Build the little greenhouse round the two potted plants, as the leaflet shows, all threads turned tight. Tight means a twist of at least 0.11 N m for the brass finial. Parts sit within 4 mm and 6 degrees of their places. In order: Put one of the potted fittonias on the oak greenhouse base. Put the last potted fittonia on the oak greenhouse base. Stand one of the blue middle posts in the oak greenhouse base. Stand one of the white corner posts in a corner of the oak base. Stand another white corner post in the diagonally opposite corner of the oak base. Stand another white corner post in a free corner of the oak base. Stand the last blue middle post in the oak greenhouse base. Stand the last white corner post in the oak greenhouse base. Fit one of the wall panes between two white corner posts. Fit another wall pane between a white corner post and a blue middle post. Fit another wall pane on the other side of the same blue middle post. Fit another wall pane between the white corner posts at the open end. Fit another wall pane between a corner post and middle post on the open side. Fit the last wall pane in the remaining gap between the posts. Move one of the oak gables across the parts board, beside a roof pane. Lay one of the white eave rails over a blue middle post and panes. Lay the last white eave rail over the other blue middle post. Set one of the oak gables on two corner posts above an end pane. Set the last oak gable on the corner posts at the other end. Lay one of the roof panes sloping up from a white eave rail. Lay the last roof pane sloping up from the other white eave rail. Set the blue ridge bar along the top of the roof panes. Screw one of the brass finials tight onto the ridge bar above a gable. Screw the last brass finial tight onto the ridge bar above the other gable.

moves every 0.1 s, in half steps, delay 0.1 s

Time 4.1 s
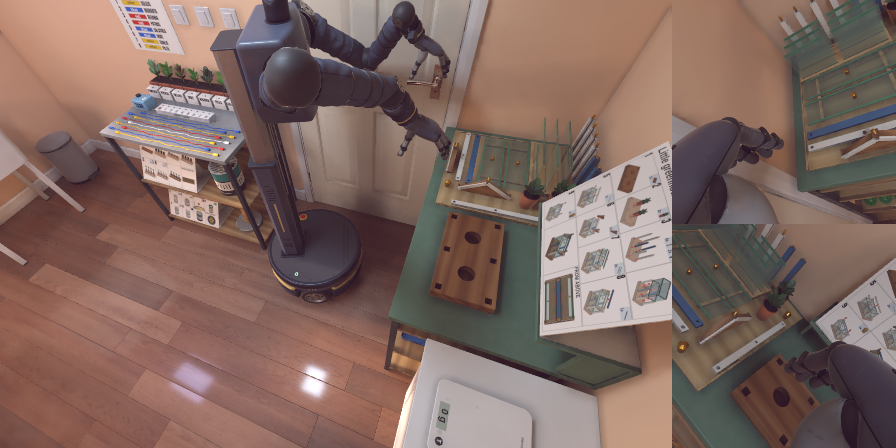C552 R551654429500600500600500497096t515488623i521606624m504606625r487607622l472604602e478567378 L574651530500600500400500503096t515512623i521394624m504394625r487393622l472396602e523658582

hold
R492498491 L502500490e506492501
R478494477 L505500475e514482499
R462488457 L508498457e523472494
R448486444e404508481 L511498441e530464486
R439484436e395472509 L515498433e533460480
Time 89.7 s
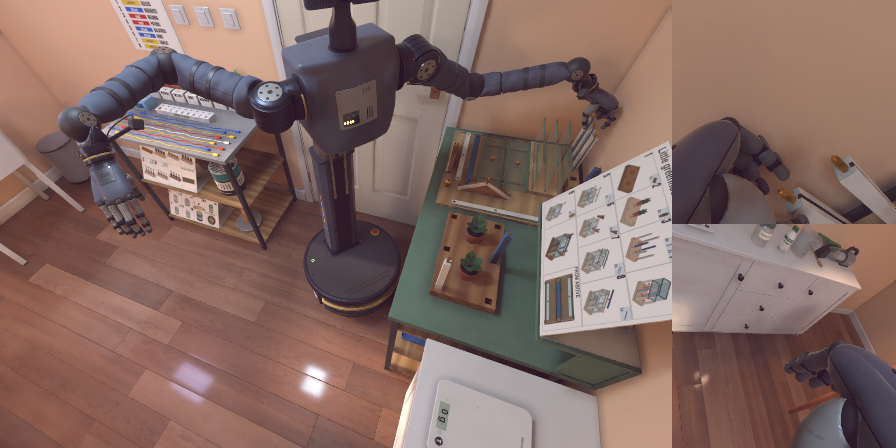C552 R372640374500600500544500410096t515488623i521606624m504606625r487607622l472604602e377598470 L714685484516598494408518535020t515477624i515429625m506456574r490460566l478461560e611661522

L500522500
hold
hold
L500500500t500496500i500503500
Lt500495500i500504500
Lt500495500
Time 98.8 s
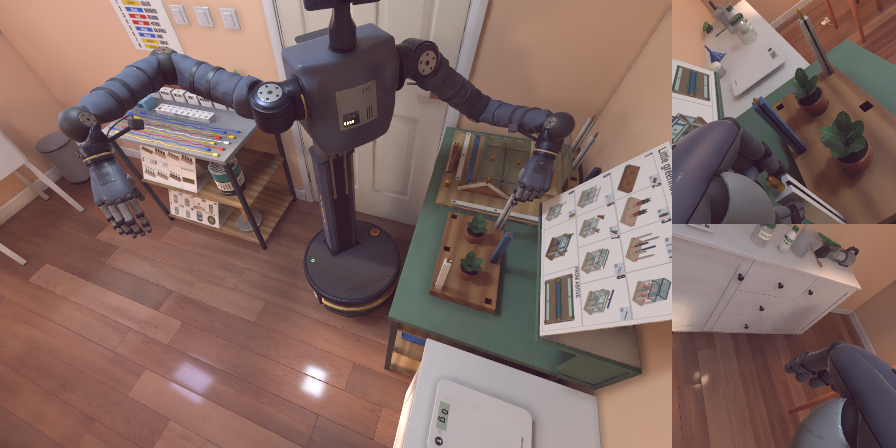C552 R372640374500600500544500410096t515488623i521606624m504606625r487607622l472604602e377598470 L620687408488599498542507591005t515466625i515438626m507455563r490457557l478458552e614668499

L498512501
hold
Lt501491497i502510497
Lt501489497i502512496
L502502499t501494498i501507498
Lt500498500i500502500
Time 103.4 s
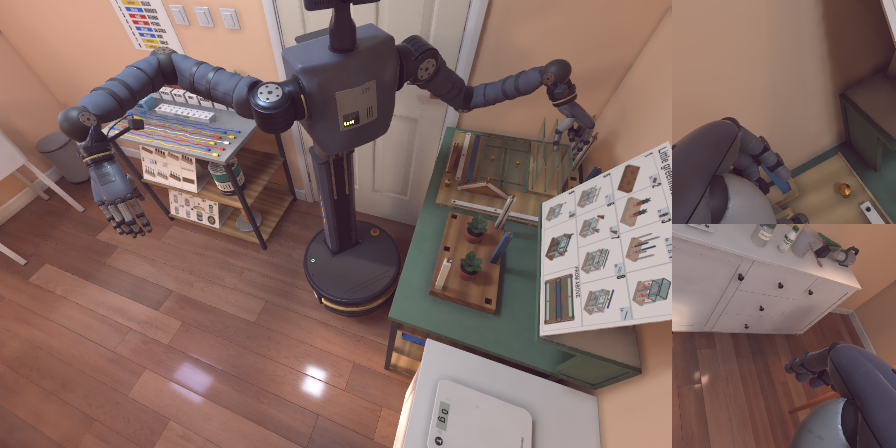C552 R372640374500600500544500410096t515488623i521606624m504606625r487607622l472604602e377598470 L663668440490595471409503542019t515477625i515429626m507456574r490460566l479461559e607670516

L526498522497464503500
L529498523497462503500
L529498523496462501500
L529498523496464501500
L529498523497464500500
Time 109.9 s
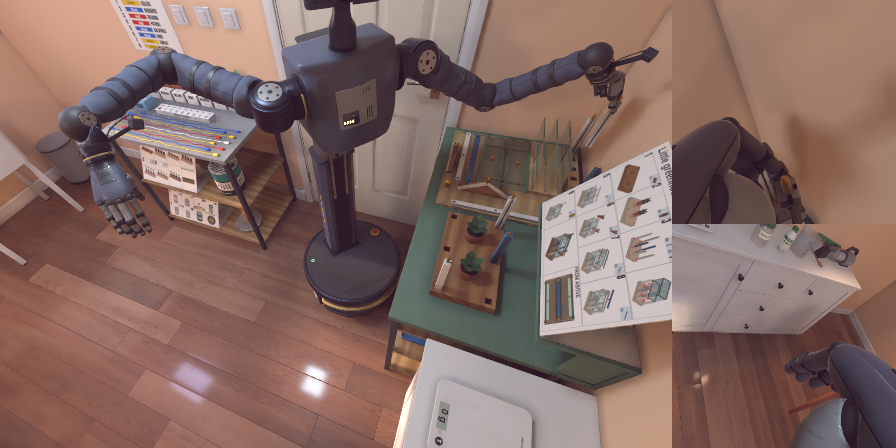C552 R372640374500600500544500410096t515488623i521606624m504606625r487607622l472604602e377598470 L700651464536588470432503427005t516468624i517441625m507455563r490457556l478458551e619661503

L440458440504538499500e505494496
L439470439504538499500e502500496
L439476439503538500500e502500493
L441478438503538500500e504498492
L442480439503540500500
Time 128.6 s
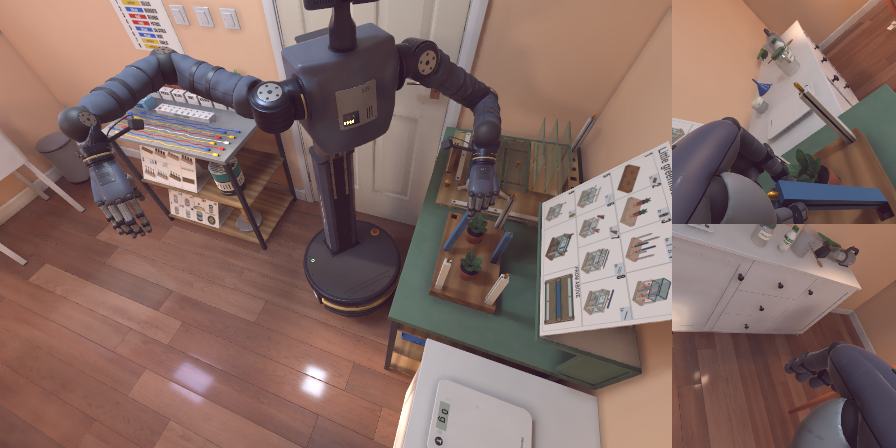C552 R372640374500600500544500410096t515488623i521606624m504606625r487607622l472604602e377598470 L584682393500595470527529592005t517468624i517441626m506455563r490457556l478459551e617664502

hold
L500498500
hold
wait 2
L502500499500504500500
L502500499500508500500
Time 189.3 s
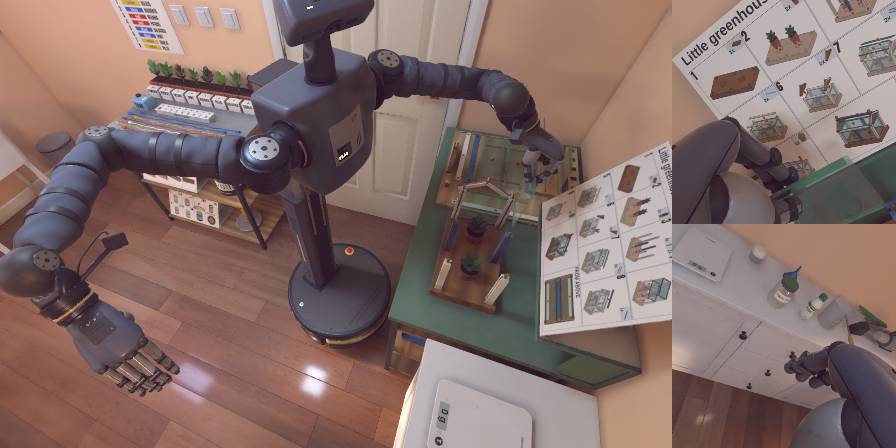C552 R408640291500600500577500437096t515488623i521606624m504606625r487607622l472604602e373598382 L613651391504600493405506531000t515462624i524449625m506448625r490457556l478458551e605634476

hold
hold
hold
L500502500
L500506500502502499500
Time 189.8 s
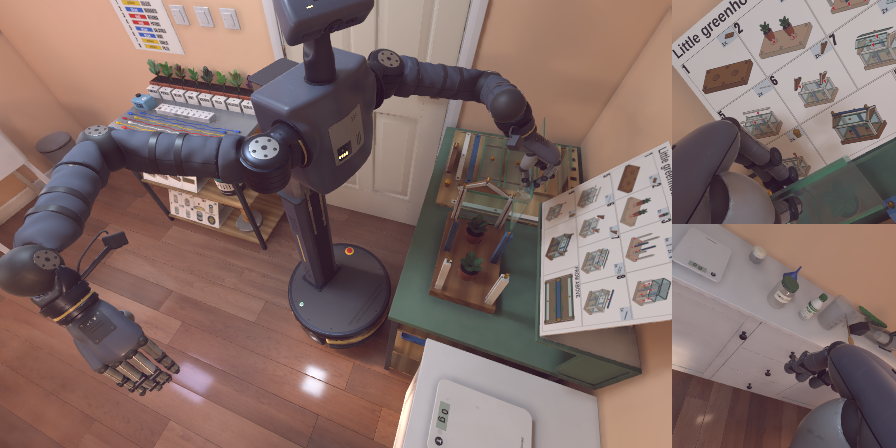C552 R408640291500600500577500437096t515488623i521606624m504606625r487607622l472604602e373598382 L613653391504600492405506531000t515462624i524449625m506448625r490457556l478458551e605636477

L500512500
L500516500
hold
hold
hold
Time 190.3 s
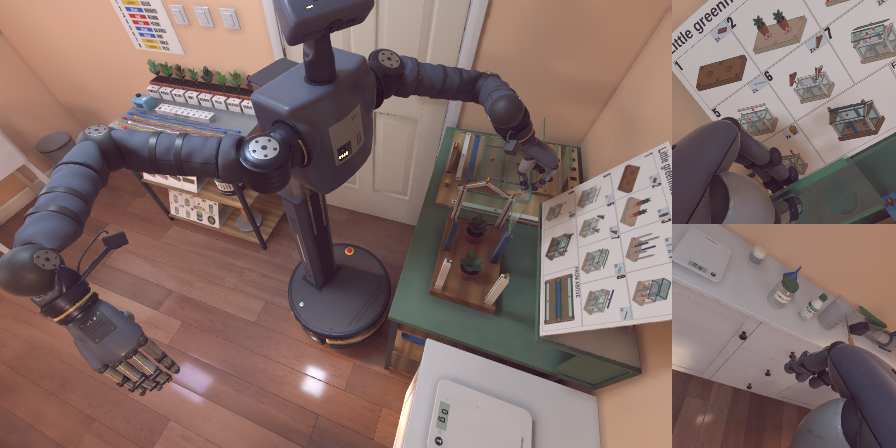C552 R408640291500600500577500437096t515488623i521606624m504606625r487607622l472604602e373598382 L613656391505600493405506532000t515462624i524449625m506448625r490457556l478458551e604637477

hold
L496514501499500498500
L494530502499500496500
L496546501
L498558501
L500566500
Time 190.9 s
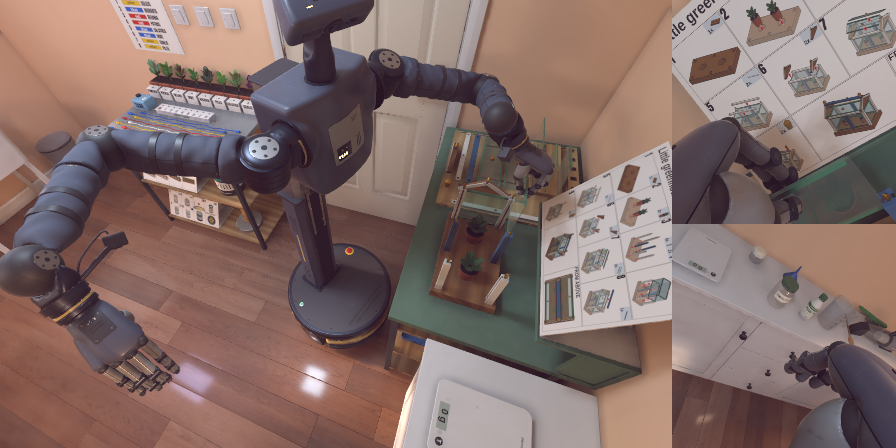C552 R408640292500600500577500437096t515488623i521606624m504606625r487607622l472604602e373598382 L612662392506600493406509532000t515462624i524449625m506448625r490457556l478458551e603640479

L500568500
L500568500
L500566500e490520513
L498560501e492516512
L500552503e492516509
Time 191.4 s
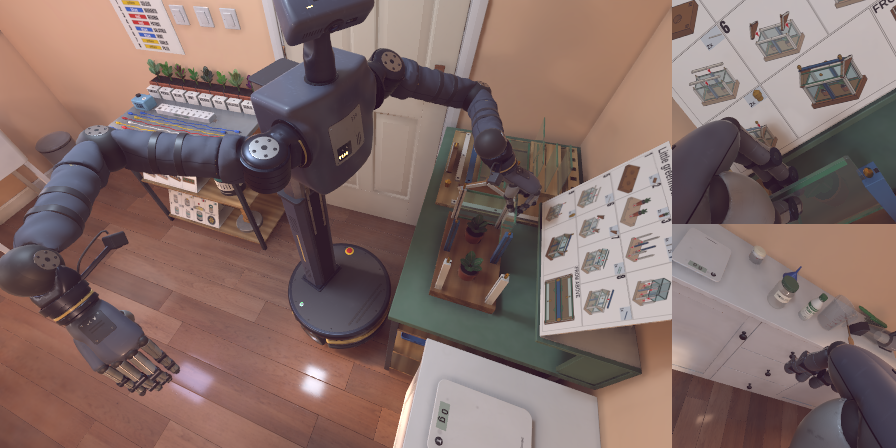C552 R408640292500600500577500437096t515488623i521606624m504606625r487607622l472604602e373598382 L612680391506600493406508532000t515462624i524449625m506448625r490457556l478458551e600647482

L500540500
L500530500
L500514500
hold
L500500500
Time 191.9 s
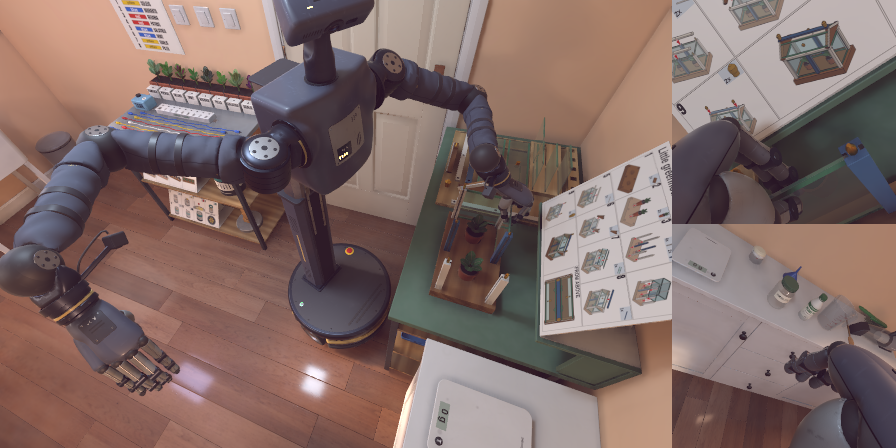C552 R408640292500600500577500437096t515488623i521606624m504606625r487607622l472604602e373598382 L612690392506600493406508532000t515462624i524449625m506448625r490457556l478458551e599650483

Lt503482493
Lt503486495i498507497m499506497
Lt501495499i499502499m500502499
Lt500501500i500499500m500499500
Lt500502500i500498500m500498500
Lt500503500i500497500m500497500
Lt500504500i500496500m500496500
Lt500509500i500487500m500490500r500502504l500502504
Lt500506500i499490500r500501503l500501503
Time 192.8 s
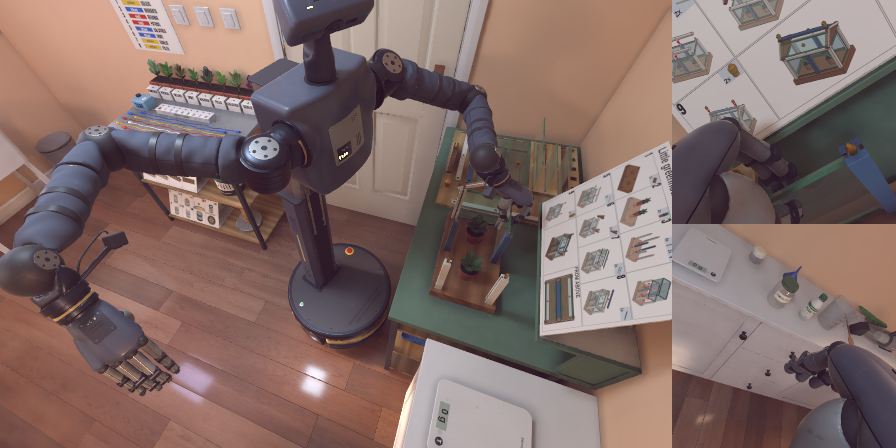C552 R408640292500600500577500437096t515488623i521606624m504606625r487607622l472604602e373598382 L612690392506600493406508532005t515465624i525446625m506444625r490457556l478458551e599650483

Lt500503500r500502507l501502506
Lr500501504
L500498500r500500504l500500503
L500480500r500500502l500500502
L501460502r500500502l500500502
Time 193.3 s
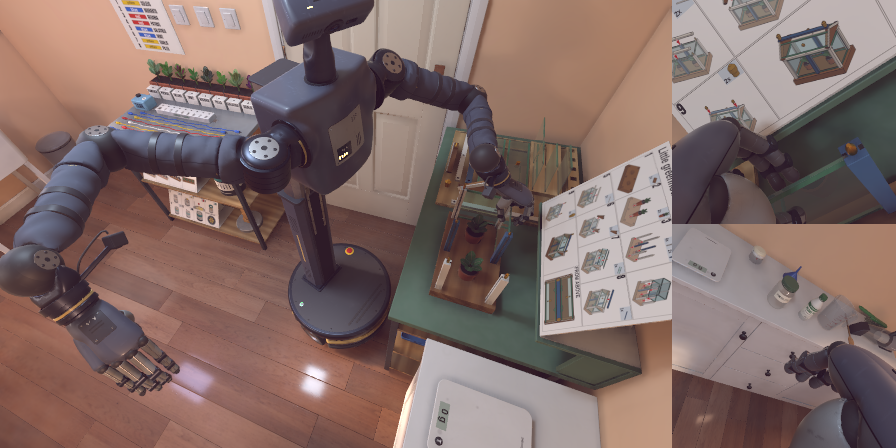C552 R408640292500600500577500437096t515488623i521606624m504606625r487607622l472604602e373598382 L612690392506600493406508532020t515471624i524436626m506436625r490459563l479461557e599650483

L512440511
L523430522r500500502
L544434541r500501501
L563446557498502501500r500501501e500450562
L572456565
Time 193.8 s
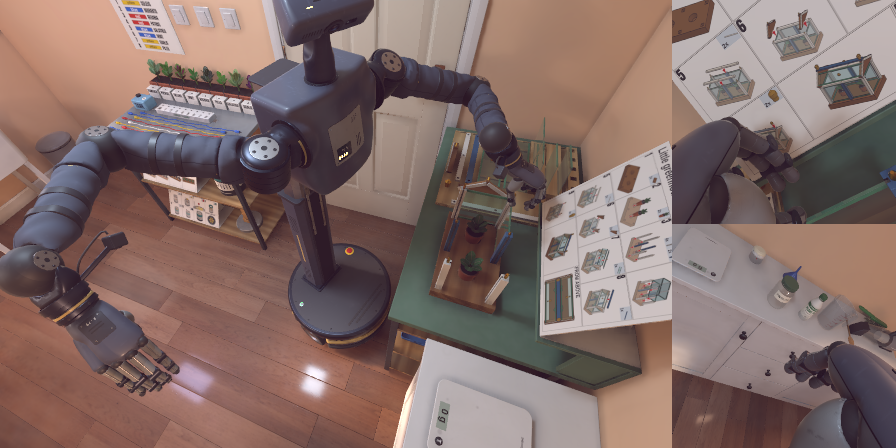C552 R408640291500600500577500437096t515488623i521606624m504606625r487607622l472604602e373598382 L618675396507600493406509532020t515471624i524436626m506436625r490459566l478461559e601643487

L575460565
L575466568501502502500
L576470567
L577478568498502501500
L579488570498502501500
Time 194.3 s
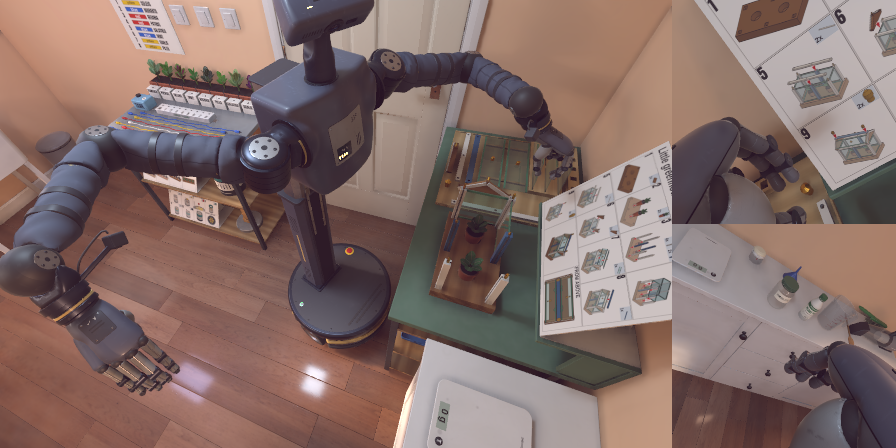C552 R408640292500600500577500437096t515488623i521606624m504606625r487607622l472604602e373598382 L638664414505600492406507533020t515471624i524436626m506436625r490460566l478461559e598633505

L578496573
L578504573500502500500
L579510570500502500500
L577518568500502500500
L576528567501502502500
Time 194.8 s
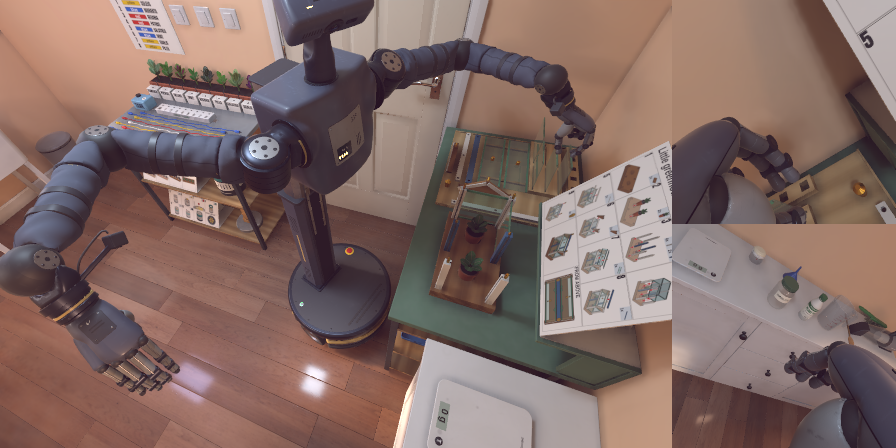C552 R408640292500600500577500437096t515488623i521606624m504606625r487607622l472604602e373598382 L659664433504600492407507535020t515471624i524436626m506436625r490460566l478461559e593628515

L575532568e497494505
L573538567498502501500
L572540565
L566550557
L555554548
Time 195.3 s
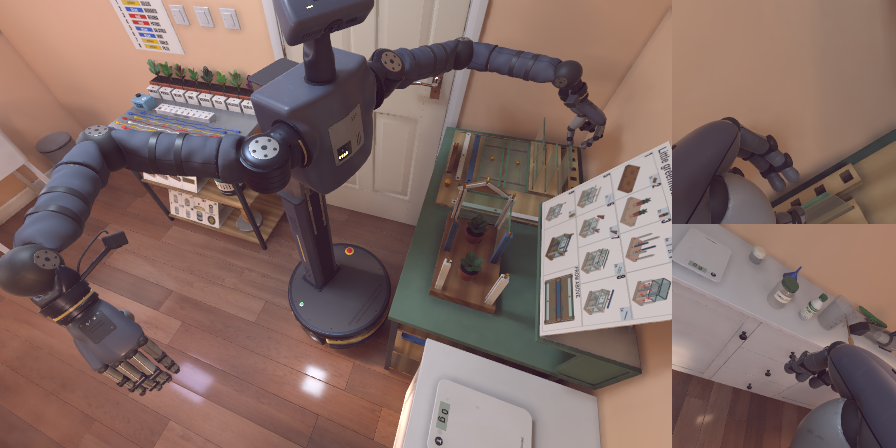C552 R408640292500600500577500437096t515488623i521606624m504606625r487607622l472604602e373598382 L679673451502600491407505537020t515471624i524436626m506436625r490460566l478461559e593628514

L533552530
L513544513
L503524503
hold
L499500498
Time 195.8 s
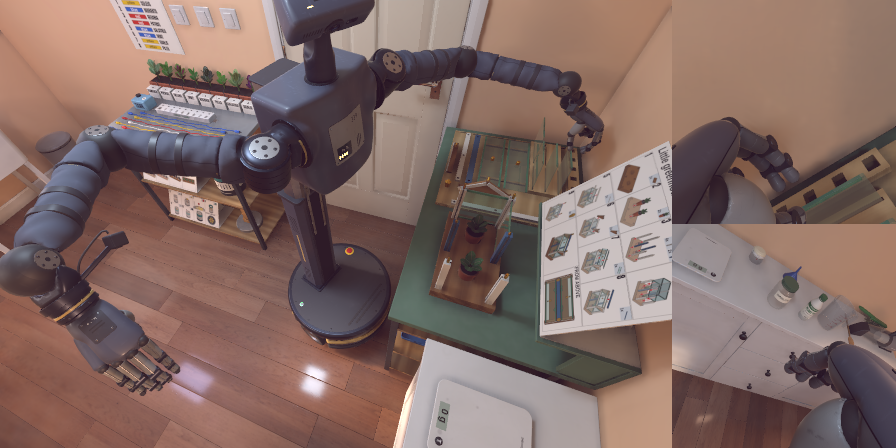C552 R408640292500600500577500437096t515488623i521606624m504606625r487607622l472604602e373598382 L687685458502600491407505537020t515471624i524436626m506436625r490460566l478461559e594632511

hold
L500504500
L497514500500502500500
L497526500
L499536498499500498500
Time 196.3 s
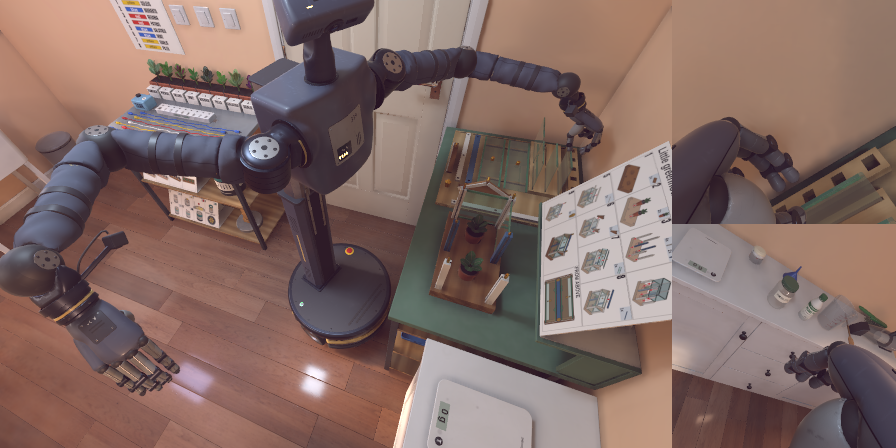C552 R408640292500600500577500437096t515488623i521606624m504606625r487607622l472604602e373598382 L687686458502600491407505537020t515471624i524436626m506436625r490460566l478461559e594633511

L499540498
L497538500
L500530500
L501518502
hold
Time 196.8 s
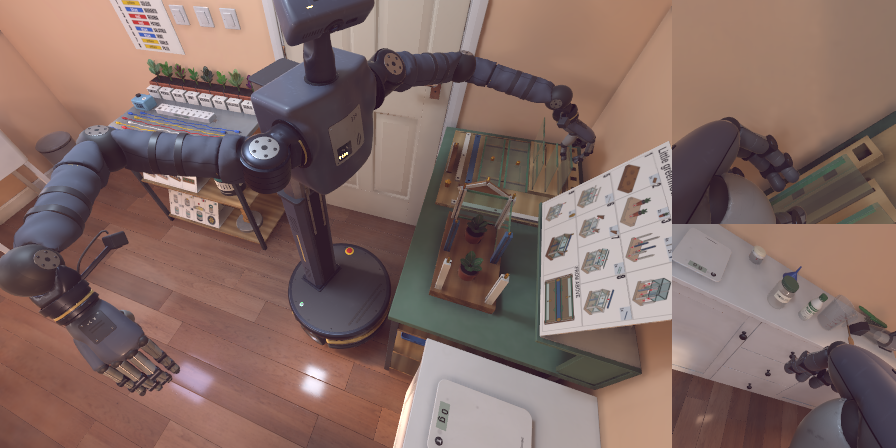C552 R408640292500600500577500437096t515488623i521606624m504606625r487607622l472604602e373598382 L686695458503600491407506537020t515471624i524436626m506436625r490460566l478461559e594636510

hold
L499498498t500496500i500505500m500504500
Lt500495500m500505500
Li500506500m500505500
Lt500496500i500506500m500505500
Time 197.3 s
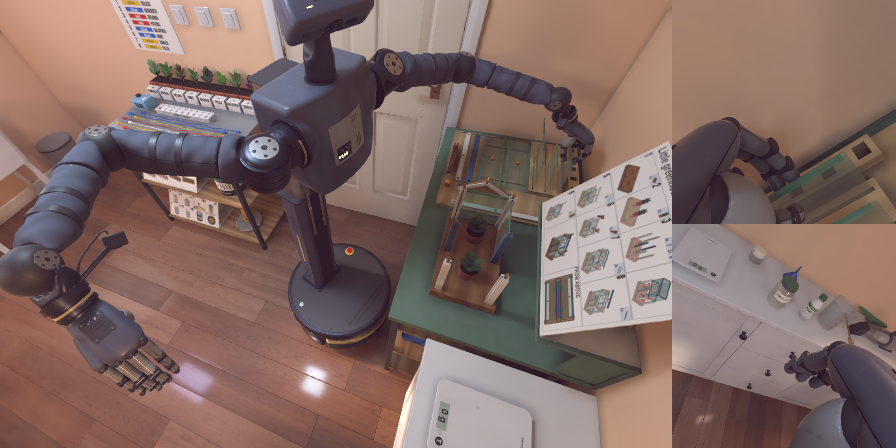C552 R408640292500600500577500437096t515488623i521606624m504606625r487607622l472604602e373598382 L686696458503600491407506537012t515467624i524440626m506440625r490460566l478461559e594636510

Lt500496500i500506500m500505500
Lt500496500i500506500m500505500
Lt500496500i500505500m500505500
Lt500496500m500505500
Lt500496499i499504499m500501499
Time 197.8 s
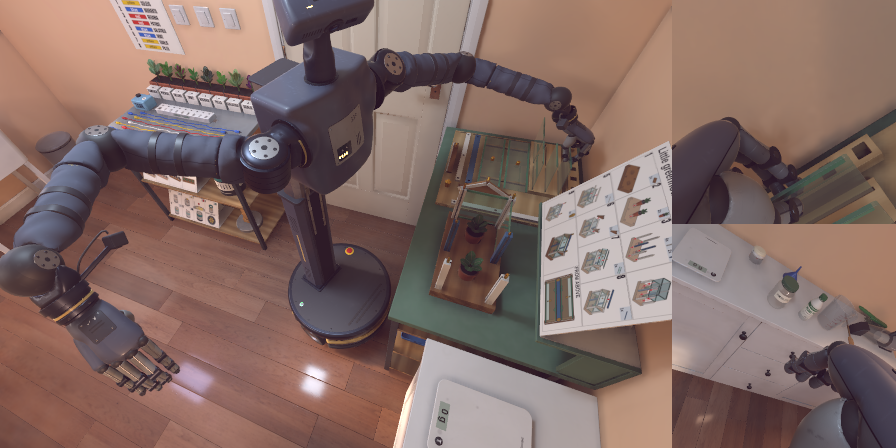C552 R408640292500600500577500437096t515488623i521606624m504606625r487607622l472604602e373598382 L686696458503600491407506537001t515463625i524447626m506446626r490460566l478461559e594636510

Lt501489496i498506497m499504497r500500498l501500499
Lt502482493i497509496m499506496r500500497l501500497
Lt502482492m499507496
L500498500t502482493i498511496m500508496r500500497
L500486500r500500497l500500498
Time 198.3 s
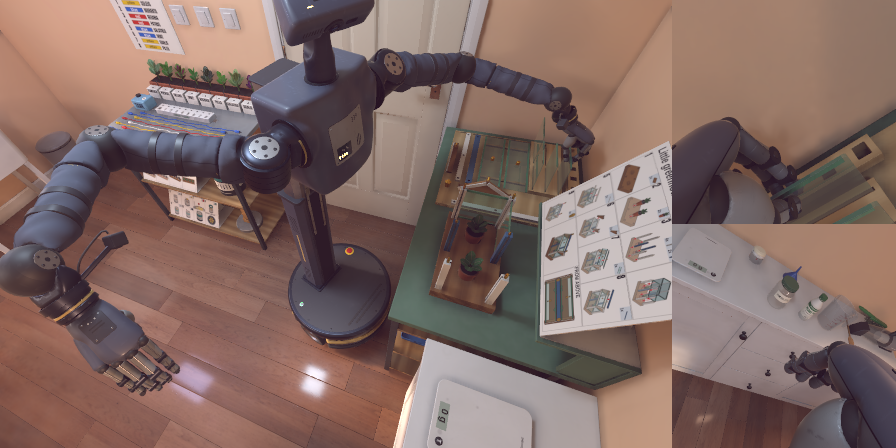C552 R408640292500600500577500437096t515488623i521606624m504606625r487607622l472604602e373598382 L686696458503600491407506537000t515461624i523448626m506447625r490460563l479461556e594636510

L500474500l500500498
L500470500r500500497l500499498
L500472500
L498482501r500499497l500499498
hold
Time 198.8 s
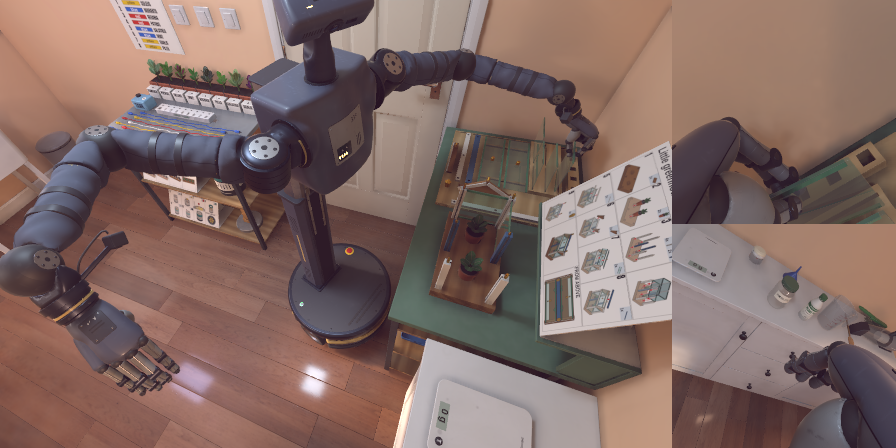C552 R408640292500600500577500437096t515488623i521606624m504606625r487607622l472604602e373598382 L687690458503600491407506537000t515461624i525449626m507447625r490460559l479460554e594634511

hold
Lr500499498l500499498
L500496500
L500480500
L499458498t503482493r499498499
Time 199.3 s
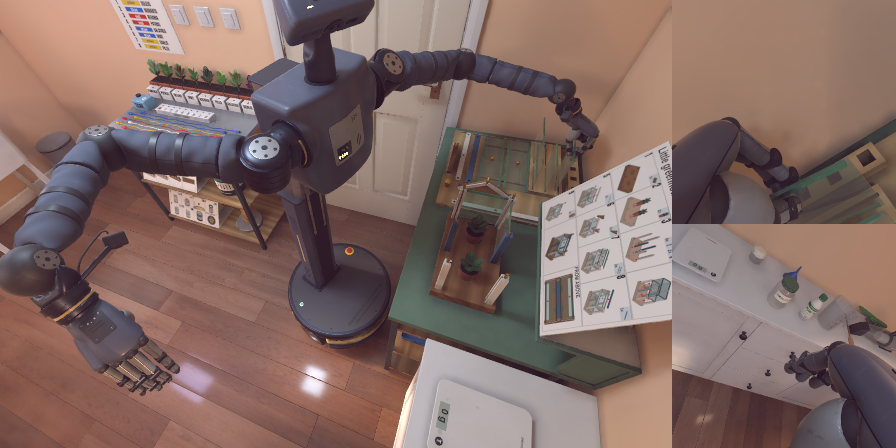C552 R408640292500600500577500437096t515488623i521606624m504606625r487607622l472604602e373598382 L686689458503600491407506537000t515461624i525449626m507447625r490459556l478458551e594634511

L496430495
L491410489
L485400482500498500500
L476402474
L467408463
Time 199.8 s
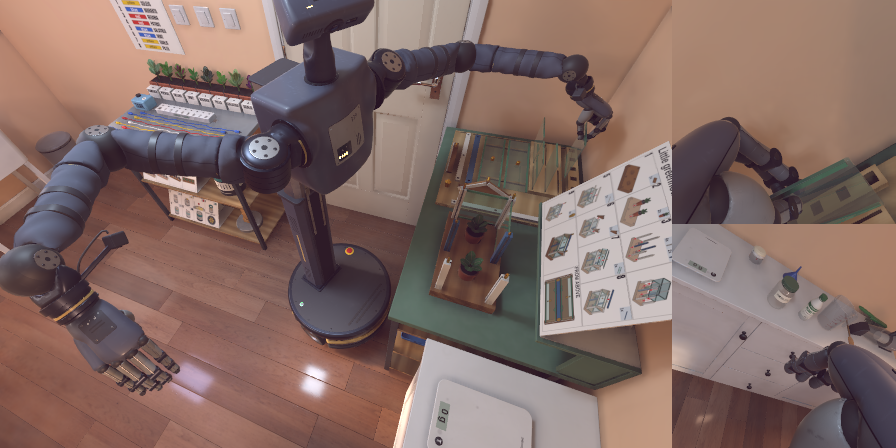C552 R408640292500600500577500437096t515488623i521606624m504606625r487607622l472604602e373598382 L684668455503600491407507537000t515461624i525449626m507447625r490457556l478458551e594629513

L458418452e504478499
L449432441501498502500
L441446435
L437456427500498500500
L436460426
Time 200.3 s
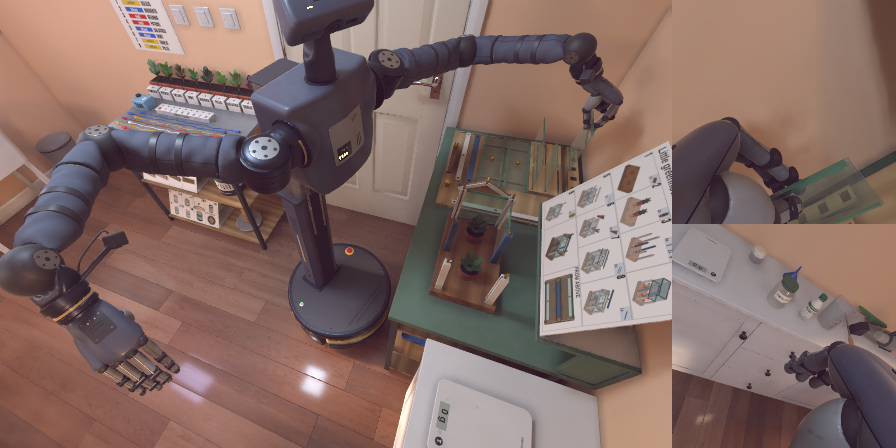C552 R408640292500600500577500437096t515488623i521606624m504606625r487607622l472604602e373598382 L671649440503600491407506535000t515461624i525449626m507447625r490457556l478458551e595624512

L435464424500498500500
L432466424
L432470424
L431474422501498502500e523498450
L432480421e524496444
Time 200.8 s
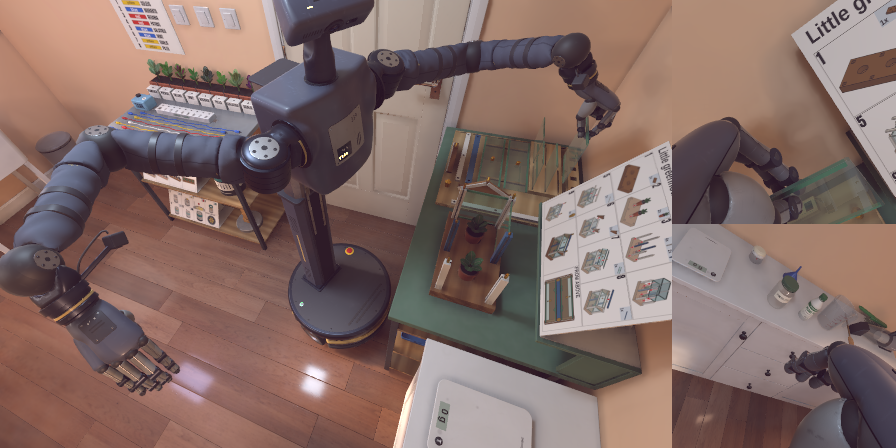C552 R408640292500600500577500437096t515488623i521606624m504606625r487607622l472604602e373598382 L652640420504600491406507534000t515461624i525449626m507447625r490457556l478458551e600625503

L432482421
L429488421500498500500
L429492421
L429498421
L429502421
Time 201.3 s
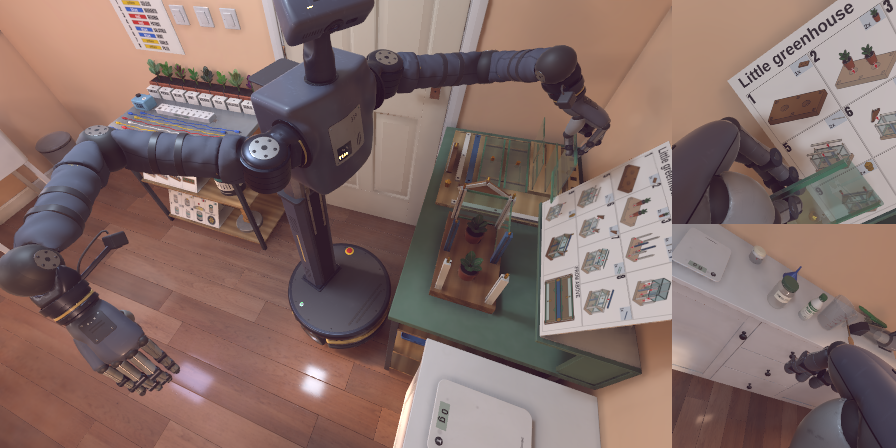C552 R408640292500600500577500437096t515488623i521606624m504606625r487607622l472604602e373598382 L634637399504600492405507532000t515461624i525449626m507447625r490457556l478458551e605625486

L429508421500498500500e508498416
L429510421
L431514422t504481493m498507497
L431516422501498502500e495486416
L431520422e494466424
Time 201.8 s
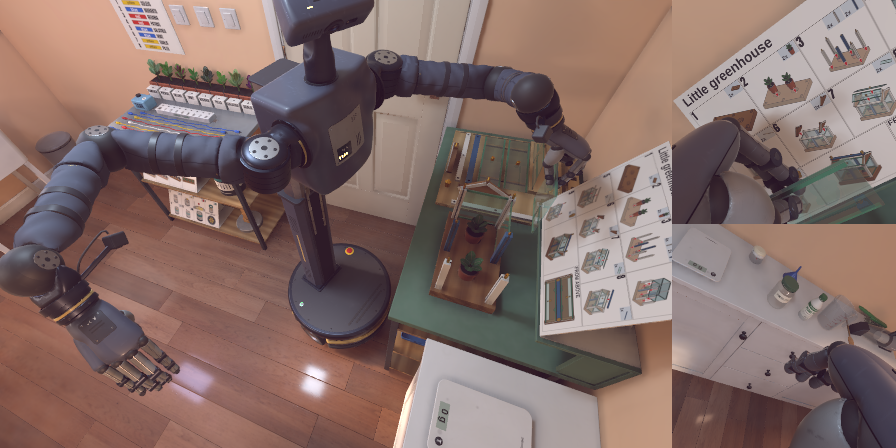C552 R408640291500600500577500437096t515488623i521606624m504606625r487607622l472604602e373598382 L615640377504600492405506531000t515461624i525449626m506447625r490457556l478458551e607626463

L433524425e489470424
L440536433500500500500e485498432
L450544446e483514442
L472548469i496511495m500508496e490522472
L491540489
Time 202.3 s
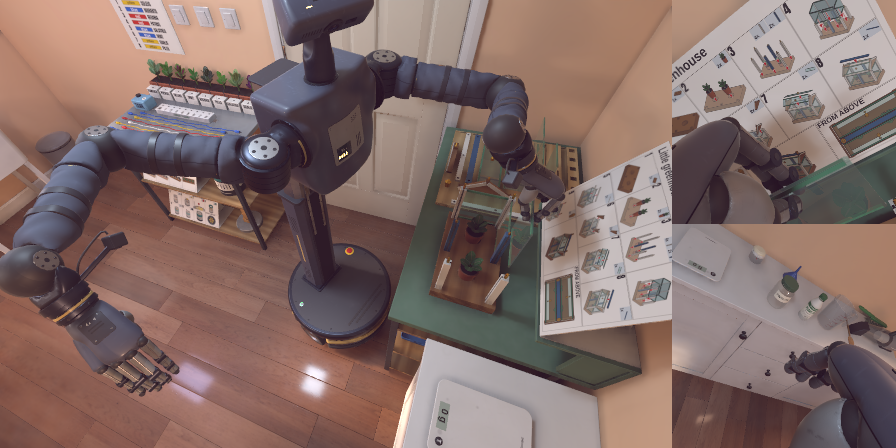C552 R408640291500600500577500437096t515488623i521606624m504606625r487607622l472604602e373598382 L599649360504600493405506530000t516461624i525449626m506447625r490457556l478458551e604623444

L500524503
L501508504
hold
hold
L502500496502498499500
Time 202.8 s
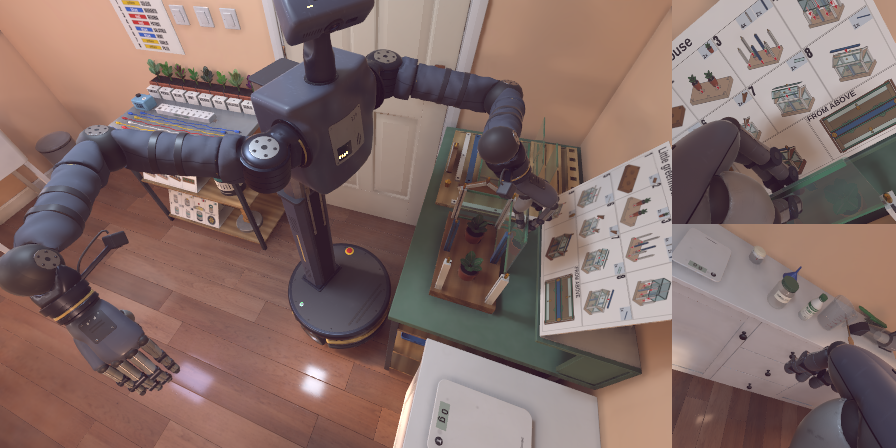C552 R408640292500600500577500437096t515488623i521606624m504606625r487607622l472604602e373598382 L598654360504600493405506530000t516461624i525449626m507447625r490457556l478458551e603626443

L505502496506496498500
hold
hold
hold
L500500500
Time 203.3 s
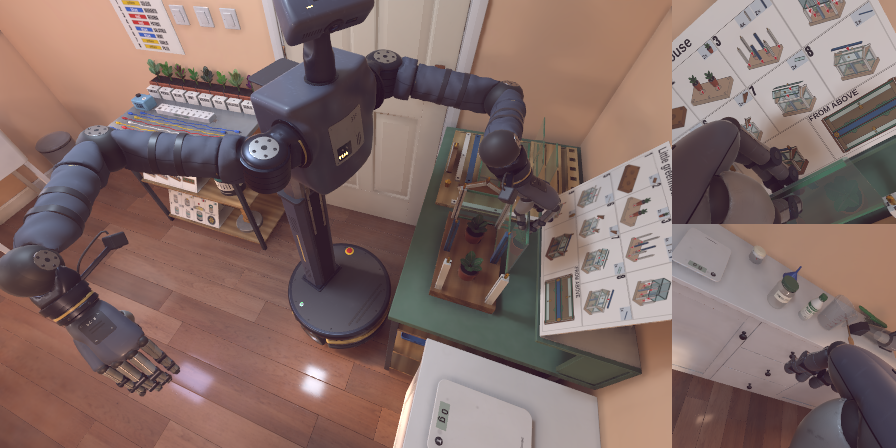C552 R408640291500600500577500437096t515488623i521606624m504606625r487607622l472604602e373598382 L599654359505600495404506528000t516461624i525449626m507447625r490457556l478458551e602625442

L500502500
L500510500
L500514500
L501510502
hold
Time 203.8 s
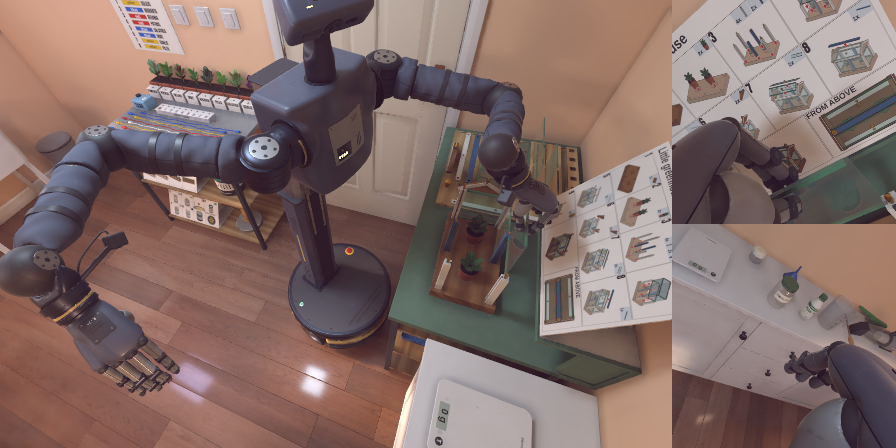C552 R408640291500600500577500437096t515488623i521606624m504606625r487607622l472604602e373598382 L599656359505600495404506529000t516461624i525449626m507447625r490457556l478458551e602626442

L500500500
hold
L500502500
L498512501499500498500
L498526501
L498544501
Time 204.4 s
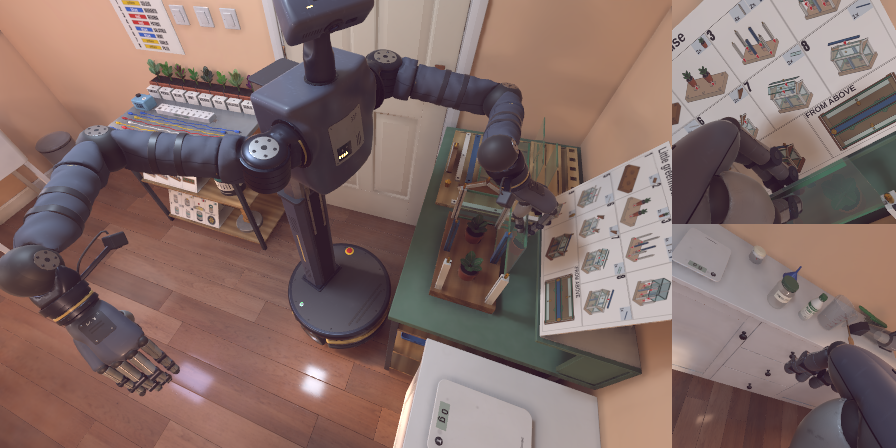C552 R408640291500600500577500437096t515488623i521606624m504606625r487607622l472604602e373598382 L599657359506600495404507528000t516461624i525449626m507447625r490457556l478458551e602627442

L498558501
L500566500e497526505
L500568500
L501568502
L500568503
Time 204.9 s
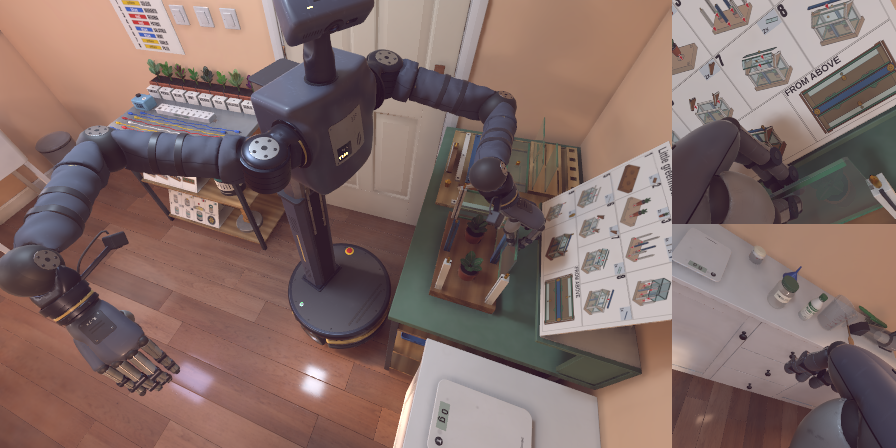C552 R408640291500600500577500437096t515488623i521606624m504606625r487607622l472604602e373598382 L599673359506600495404507528000t516461624i525449626m507447625r490457556l478458551e602634444

L500560500
L500552500
L500540500
L498530501e497510503
L500514500
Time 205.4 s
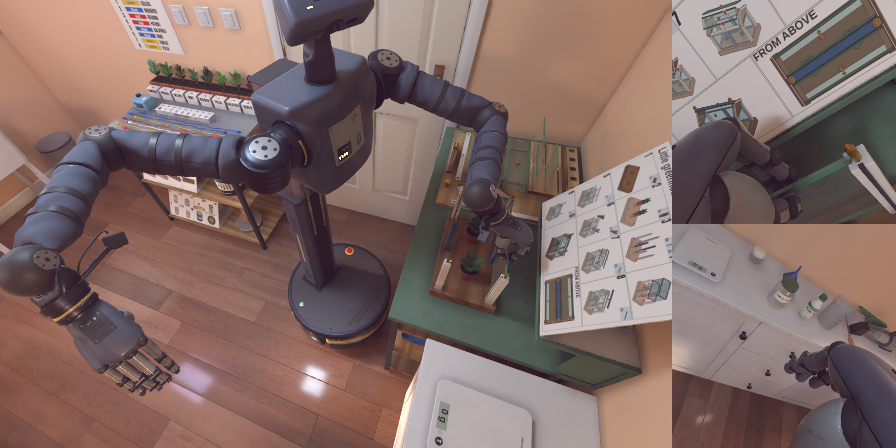C552 R408640291500600500577500437096t515488623i521606624m504606625r487607622l472604602e373598382 L599688359506600495404507528000t516461624i525449626m507447625r490457556l478458551e600642445

L500504500
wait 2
Lt503486495i497508497m499506497
Lt501495499i499503499m500502499
Lt500501500i500499500m500499500
Lt500502500i500498500m500498500
Lt500503500i500497500m500497500
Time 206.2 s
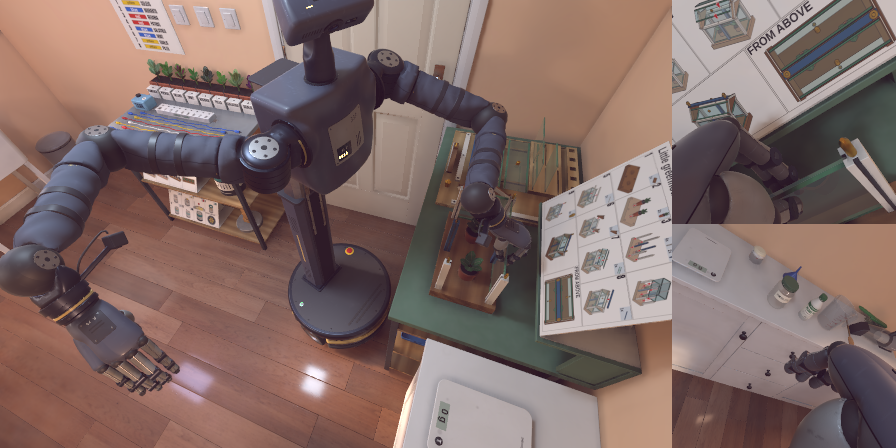C552 R408640292500600500577500437096t515488623i521606624m504606625r487607622l472604602e373598382 L599690359506600495404507528000t515462625i525448626m507446626r490457556l478458551e599643445

Lt500504500i500496500m500496500
Lt500509500i500489500m500491500r500502504l500502504
Lt500506500r500501504l500501503
Li499493500r500502507l501502506
Lr500500504l501501504
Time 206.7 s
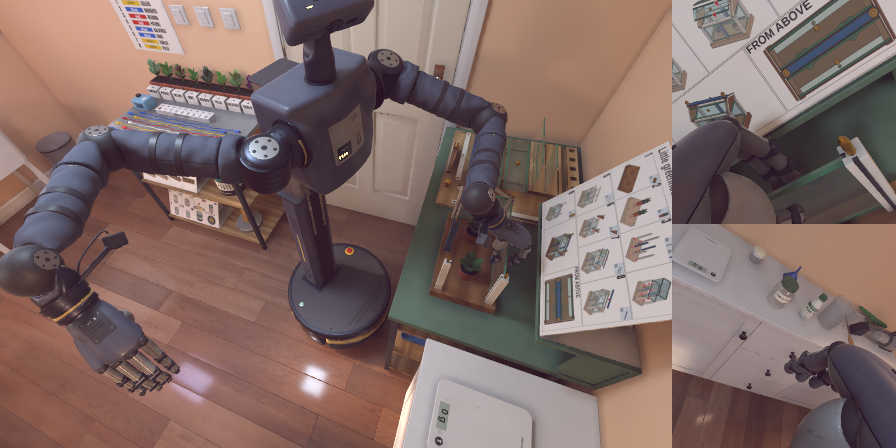C552 R408640292500600500577500437096t515488623i521606624m504606625r487607622l472604602e373598382 L599690359506600495404507528017t515470625i524438626m507438625r490459559l478460553e599643445

Lr500500504l500500503
Lr500500502l500500502
L501496502r500500502
L501480502
L503460503r500500501l501500501
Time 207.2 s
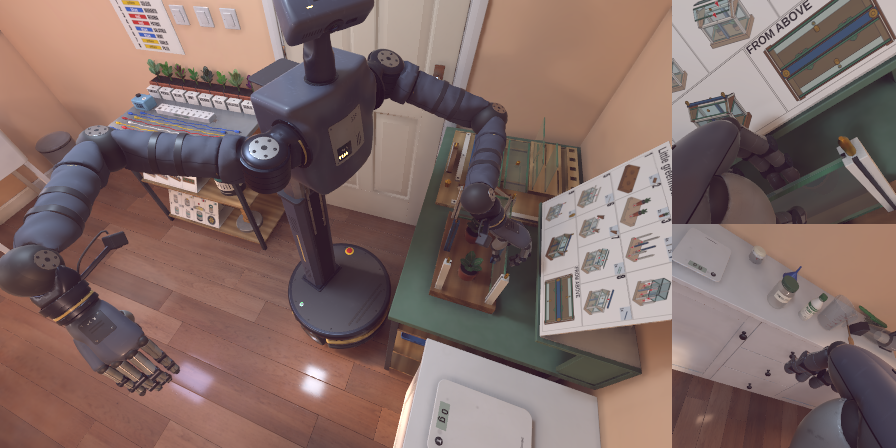C552 R408640291500600500577500437096t515488623i521606624m504606625r487607622l472604602e373598382 L599690359506600495404507528020t515471625i524436626m507436626r490459564l478461558e600643445

L511444514r500501501
L523440531
L542456556r500501501e524470563
L557476575500502500500e523476587
L564490584e518482600
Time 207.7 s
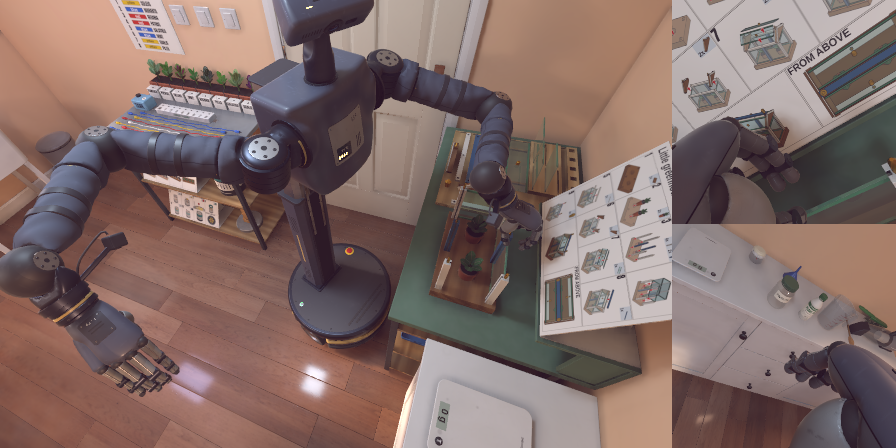C552 R408640291500600500577500437096t515488623i521606624m504606625r487607622l472604602e373598382 L602678364506600495404507529020t515471625i524436626m507436626r490460566l479461559e603637452

L566496586498502501500e509486602
L564498584e502488602
L562500584500504503500e495484600
L563500586
L564500584500502500500
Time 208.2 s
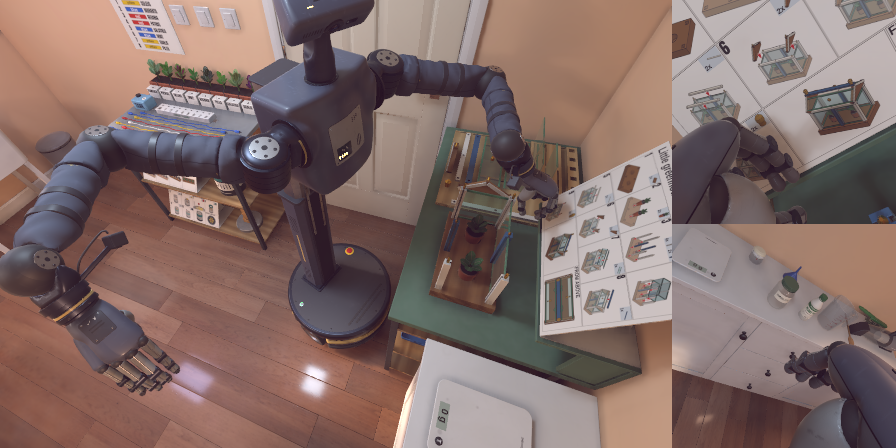C552 R408640291500600500577500437096t515488623i521606624m504606625r487607622l472604602e373598382 L621676388505600494405507531020t515471625i524436626m507436626r490460566l479461559e605632480

L564500584500502500500
L564500584498502501500
L566502586498502501500
L564500584498504501500
L563500586
